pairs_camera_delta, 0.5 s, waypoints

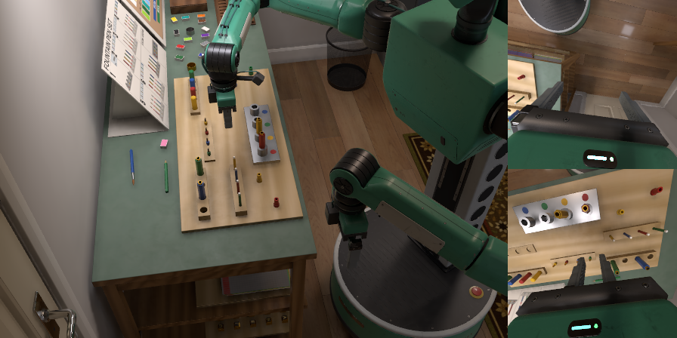R -72 -137 1569, 4 68 74, 13 73 -67, 27. L 192 148 1196, 4 68 73, 13 73 -68, 110. Base. Camera 1230, -4 -68 -73

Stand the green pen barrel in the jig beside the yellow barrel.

R: position x=-80 y=+73 z=-20 rotation rx=-0.5 ry=+0.1 rz=+0.4 | L: position x=+0 y=+0 z=+0 rotation rx=+0.2 ry=-0.4 rz=-0.3 | base forward=+0 left=-1 turn_left=+0.0
